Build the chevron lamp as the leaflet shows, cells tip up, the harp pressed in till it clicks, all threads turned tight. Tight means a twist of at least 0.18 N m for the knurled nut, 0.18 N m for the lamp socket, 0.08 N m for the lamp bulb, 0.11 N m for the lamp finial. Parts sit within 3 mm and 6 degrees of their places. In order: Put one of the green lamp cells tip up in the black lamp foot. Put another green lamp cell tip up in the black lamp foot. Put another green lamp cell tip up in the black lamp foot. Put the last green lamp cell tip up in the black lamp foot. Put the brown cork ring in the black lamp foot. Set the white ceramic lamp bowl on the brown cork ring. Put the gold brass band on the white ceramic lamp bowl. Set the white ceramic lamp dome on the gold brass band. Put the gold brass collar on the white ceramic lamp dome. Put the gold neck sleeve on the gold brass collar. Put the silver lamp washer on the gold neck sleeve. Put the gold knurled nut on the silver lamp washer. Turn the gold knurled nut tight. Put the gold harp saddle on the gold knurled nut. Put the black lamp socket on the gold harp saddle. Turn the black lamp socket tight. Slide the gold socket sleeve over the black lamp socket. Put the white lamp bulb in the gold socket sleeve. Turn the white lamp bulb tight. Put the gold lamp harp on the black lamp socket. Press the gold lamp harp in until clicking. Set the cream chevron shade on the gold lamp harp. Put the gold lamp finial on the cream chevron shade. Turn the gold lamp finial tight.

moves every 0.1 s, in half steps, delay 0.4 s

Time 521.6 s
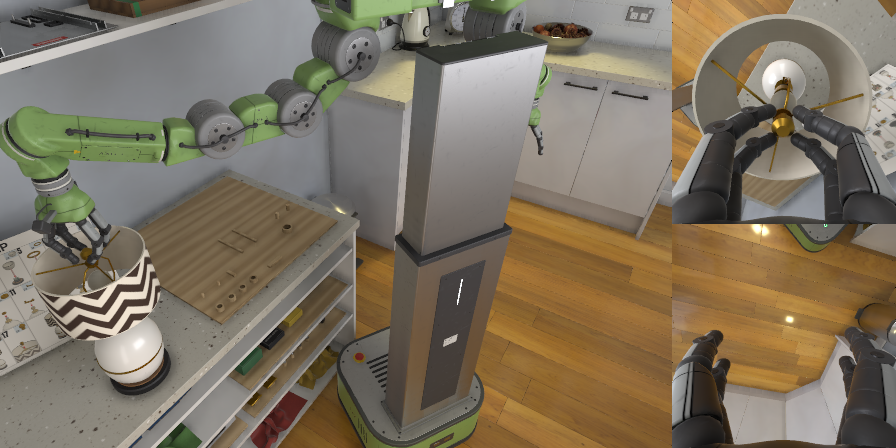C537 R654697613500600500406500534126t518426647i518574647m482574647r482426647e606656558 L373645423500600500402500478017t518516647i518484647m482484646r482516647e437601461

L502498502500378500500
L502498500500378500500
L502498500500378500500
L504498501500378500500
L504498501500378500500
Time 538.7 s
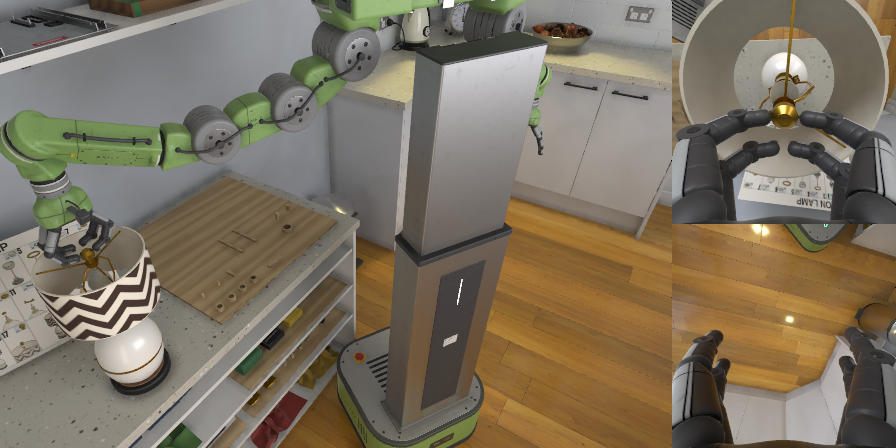C537 R654697613500600500406500534126t518426647i518574647m482574647r482426647e606656558 L369648426500600500435500424025t518521630i518480631m482489630r482511630e435604462

L509496504500544500500
L509498504502544500500i500526484r500484490
L511498502500544500500
L511498502500544500500
L509498503500544500500
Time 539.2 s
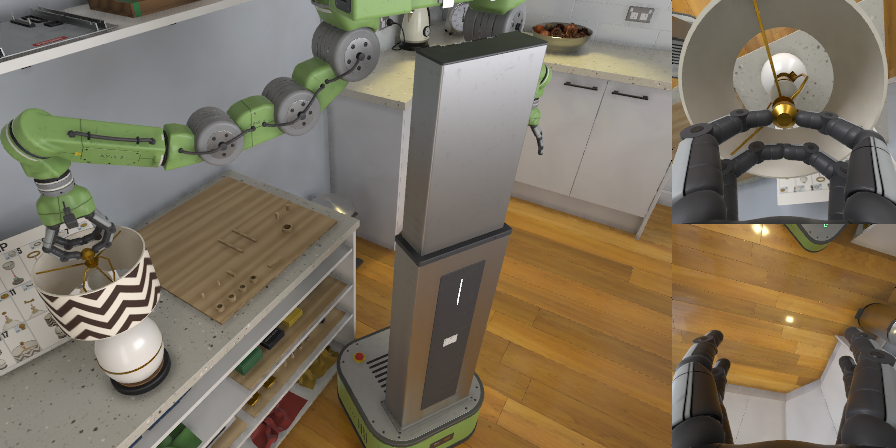C537 R654697613500600500406500534126t518426647i518574647m482574647r482426647e606656558 L371648427500600500411499454019t518517631i518482631m482495627r482505627e436605464

L508498501500542500500
L510498500500542500500
L510500500500544500500
L510500498500544500500
L510500498500544500500
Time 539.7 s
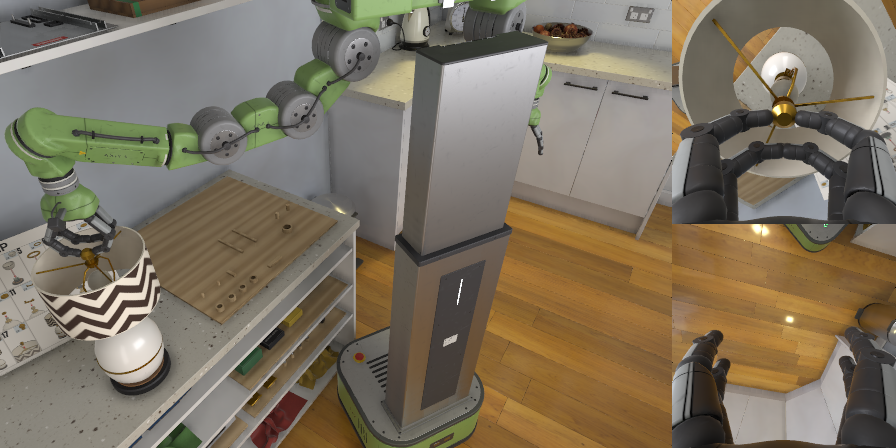C537 R655697613500600500406500534126t518426647i518574647m482574647r482426647e606656558 L372648427500600500400500491019t518517631i518482631m482495627r482505627e438605464

L508500499500544500500
L508500501500546500500e506502499
L510500500500546500500e506504499
L510500500500544500500e506504499
L511500502500544500500t500483488i500525484r500484489
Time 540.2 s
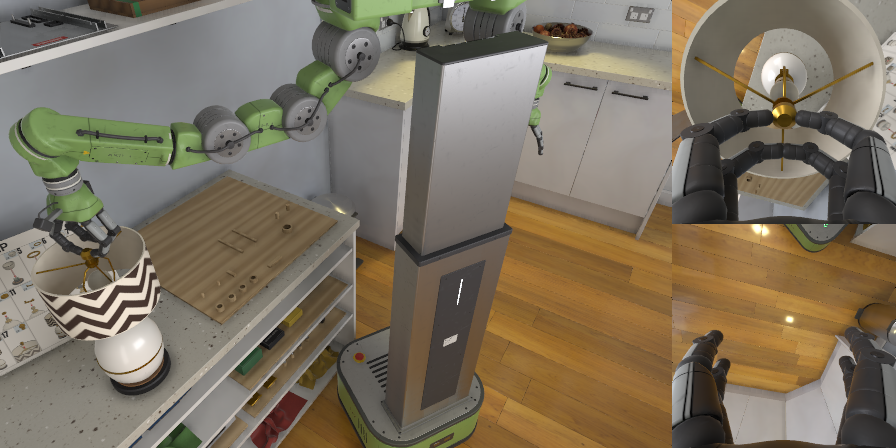C537 R654697613500600500406500534126t518426647i518574647m482574647r482426647e606656558 L374648427500600500404500529019t518518631i518482631m482495627r482505627e439604464

L511500502500544500500
L511502502500544500500
L508502501502544500500
L508502499502544500500
L508502497500544500500
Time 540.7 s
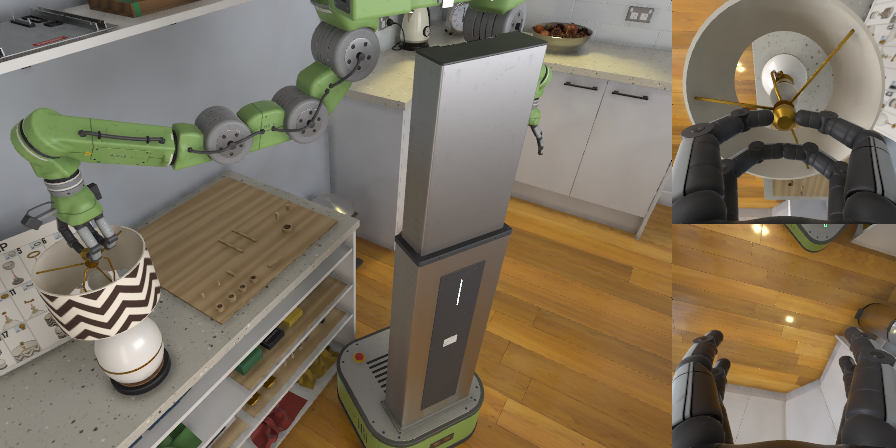C537 R654697613500600500406500534126t518426647i518574647m482574647r482426647e606655558 L376648426500600499423500564019t519518631i518482631m482495627r482505627e441604464

L505504495500544500500
L505504495500544498500
L505506495500542498500e504482499
L505506495500532498500
L504506497502520500500
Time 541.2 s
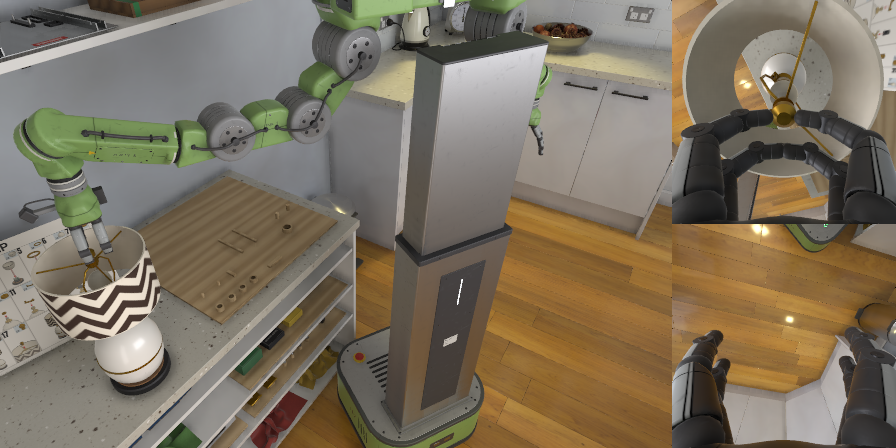C537 R655697613500600500406500534126t518426647i518574647m482574647r482426647e606655558 L377647425499600500454500589019t519517631i518482631m482495627r482505627e442603464

L504506499502510500500
hold
L502508502500502498500
hold
Lt499485491i501524485m500515490r500486491
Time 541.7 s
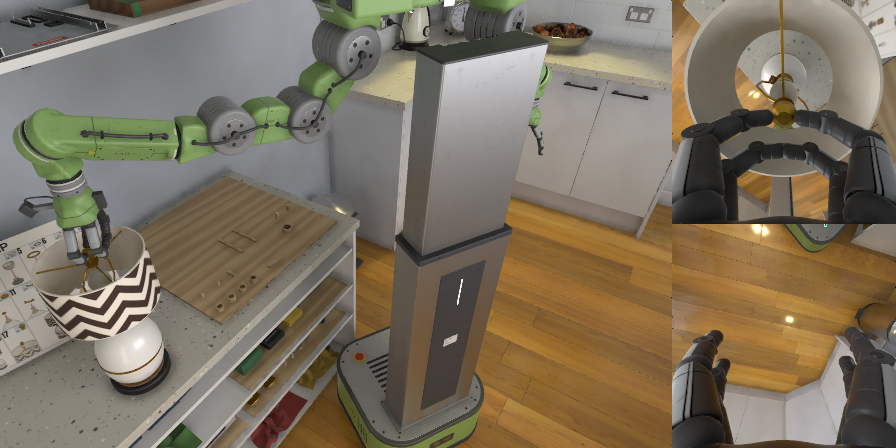C537 R655697613500600500406500534126t518426647i518574647m482574647r482426647e606655558 L377647424499600500476500597019t519517631i518482631m482495627r482505627e442600463

Lt499489494i501518490m500510495r500491495
Lt499492496i501514493m500506498r500495498
Lt500494497i501511495m500503499r500497499
Lt500496498i501509496m500501500r500499500
Li501507497m500500499r500501500
Lt500497499i501506498m500499500r500501501
Lt500498499i501505498m500499500r500501500
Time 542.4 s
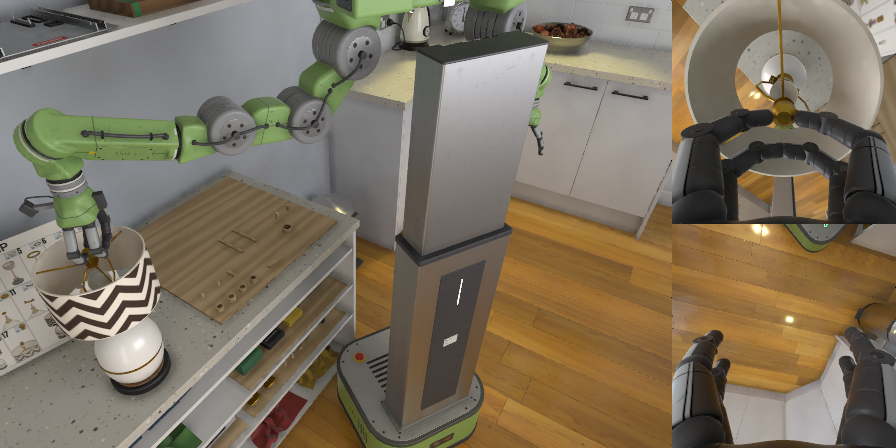C537 R655697613500600500406500534126t518426647i518574647m482574647r482426647e606655558 L377647424499600499477500597019t518517631i518482631m482494628r482506628e442600464

Li501504499m500499501r500501501
Lt500499500i501503499
Li500501500
L502508500t500501500i500499500m500500499r500500499
L502510500m500499499r500501499
Lt500503501i500498501m500498500r500502500
Li500497500m500497500r500503500
Lt500506501i500494501m500492501r500508501
Lt500508500i500491499m500486501r500514501
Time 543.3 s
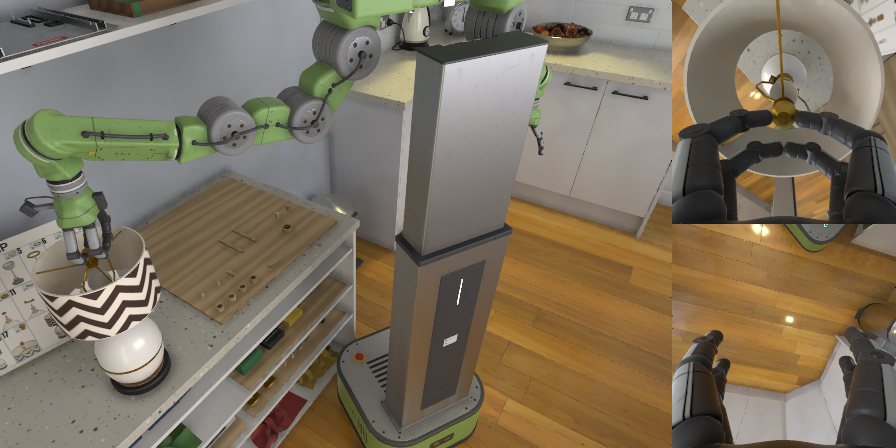C537 R655697613500600500406500534126t518426647i518574647m482574647r482426647e606655558 L378648424499600500478500597021t518518630i518481630m482492629r482508629e442600464

L502498502t500505500i500494500
Lt500500499i500499500m500491501r500508501
Lt500498500i500503500r500504501
hold
L502486500
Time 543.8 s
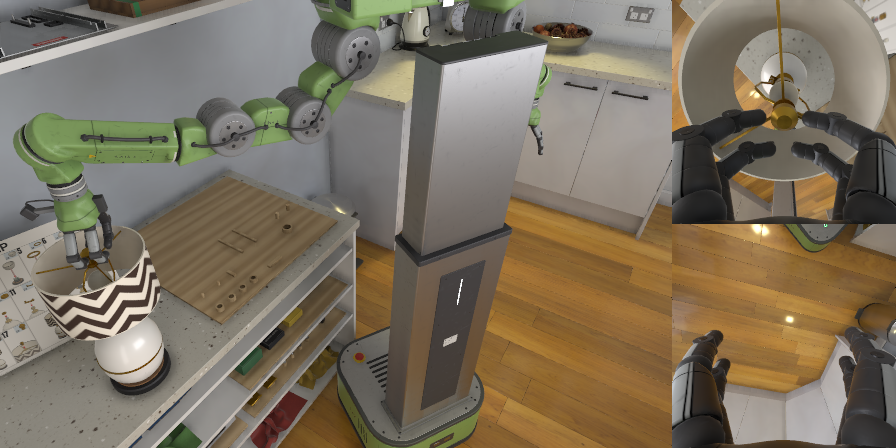C537 R654697613500600500406500534126t518426647i518574647m482574647r482426647e606655558 L377649424500600500477500597038t518527631i518473631m482480630r482520630e442600464

L502462500e500468500
L503450508500498500500t500505500i500495500m500495500r500505500e503458504
L506454523500494500500t500509503i500490504m500489504r500511504
L510466547500486500500t500512509i500485512m500485512r500516512
L513478571500480500500t500511511
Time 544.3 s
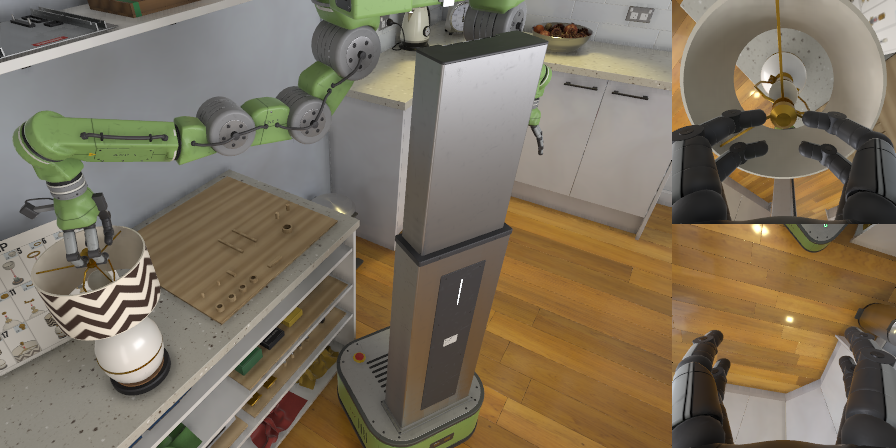C537 R654697613500600500406500534126t518426647i518574647m482574647r482426647e606655558 L377646424500600500477500597033t518525631i518475631m482476630r482524631e442598464

L514486589500476500500m500494507
L515490595502476498500m500498502e524506553
L517490593502476498500e525498550
L517490593502474498500
L516490591502474498500
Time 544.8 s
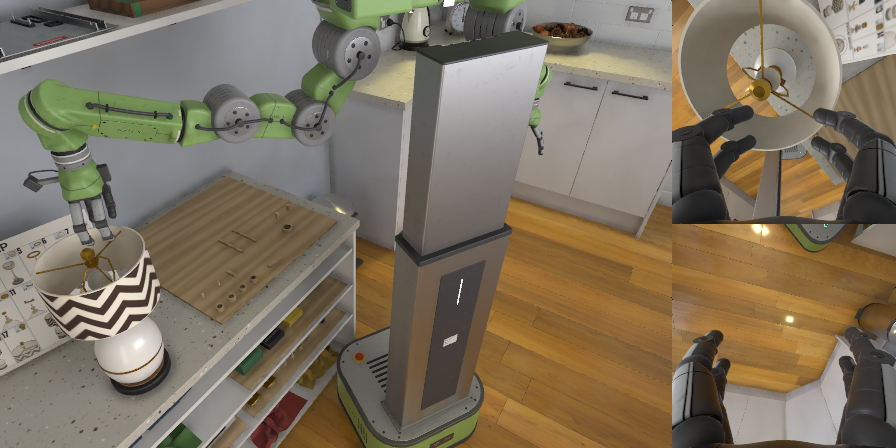C537 R655697613500600500406500534126t518426647i518574647m482574647r482426647e606655558 L379638437499600499464500593064t518540642i518459642m482460642r482541642e446597472

L514490587502476498500
L513492575502480500500t500501500
L510494557502484500500
L506496535502490498500
hold
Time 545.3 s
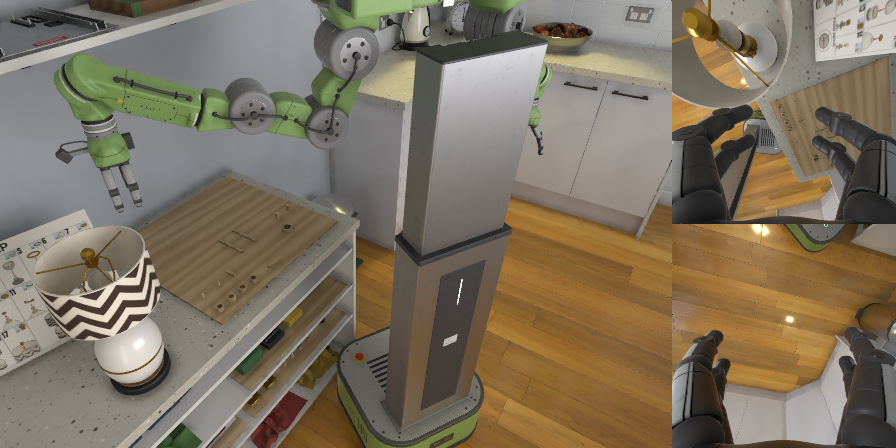C537 R655697613500600500406500534126t518426647i518574647m482574647r482426647e606655558 L383635461499600499444500583065t518540643i518459643m482459643r482541643e452598484

hold
L502500498
hold
hold
hold
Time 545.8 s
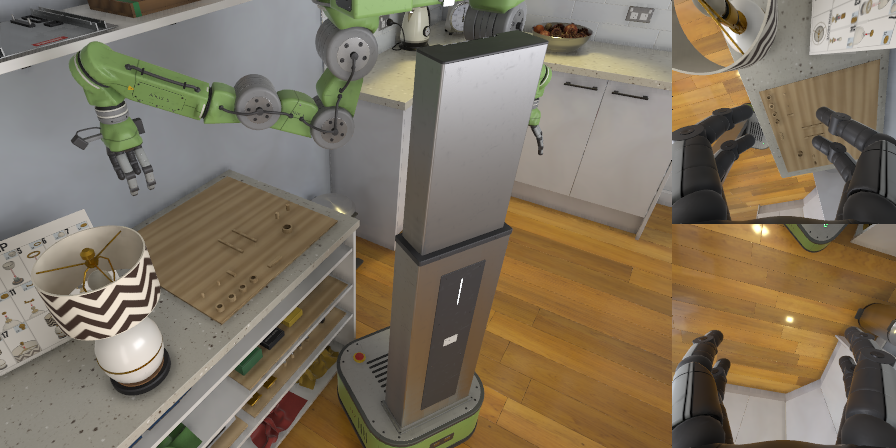C537 R655697614500600500406500534126t518426647i518574647m482574647r482426647e606655558 L384634470500600500438500578066t518541643i518459643m482459643r482541643e454598488

hold
hold
hold
hold
hold
hold
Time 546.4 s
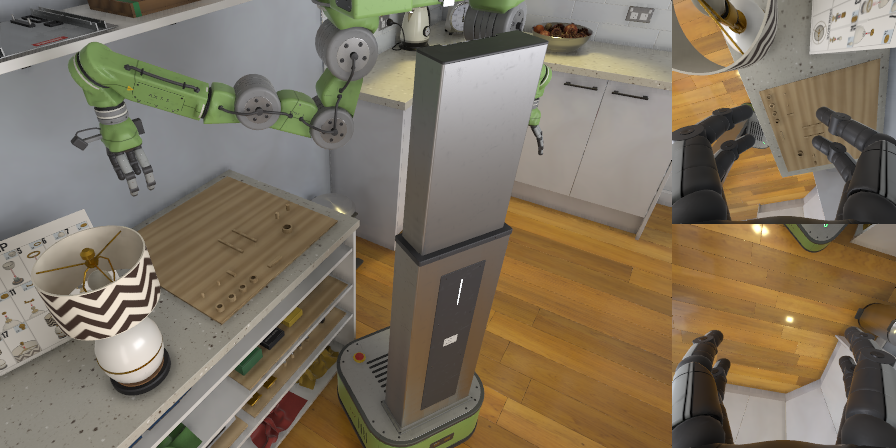C537 R655697614500600500406500534126t518426647i518574647m482574647r482426647e606655558 L384634470500600500438500579066t518541643i518459643m482459643r482541643e454598488

hold
hold
hold
hold
hold
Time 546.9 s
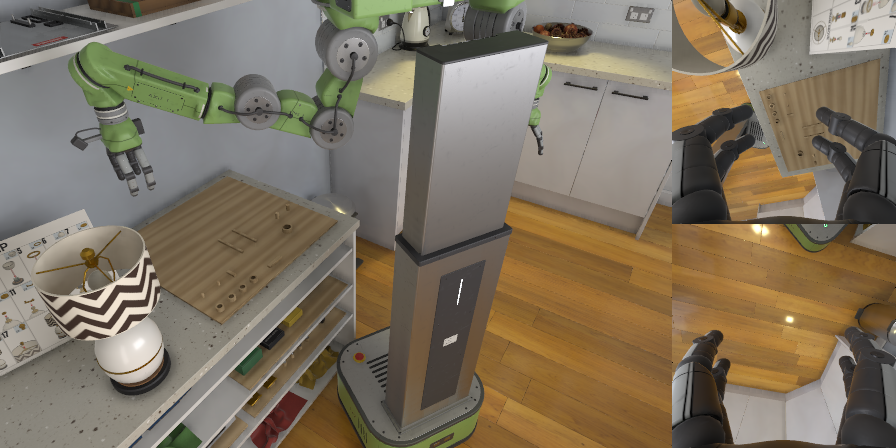C537 R655697613500600500406500534126t518426647i518574647m482574647r482426647e606655558 L384634470500600500438500579066t518541643i518459643m482459643r482541643e454598488

hold
hold
hold
hold
hold
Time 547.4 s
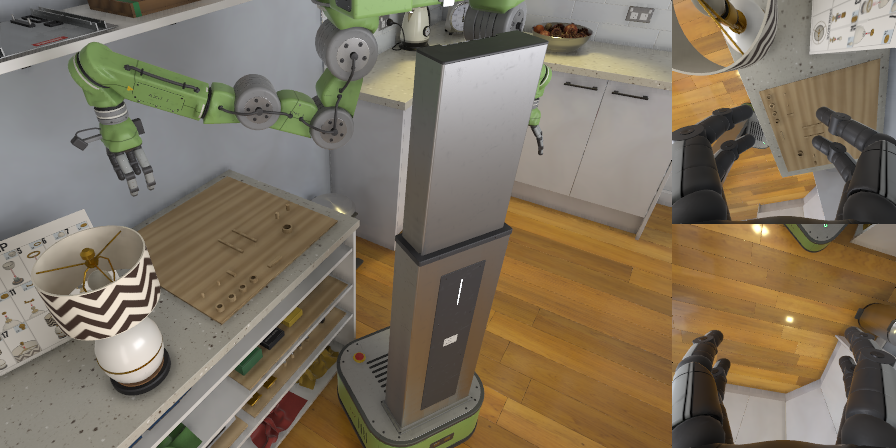C537 R655697614500600500406500534126t518426647i518574647m482574647r482426647e606655558 L384634470500600500438500579066t518541643i518459643m482459643r482541643e454598488

done
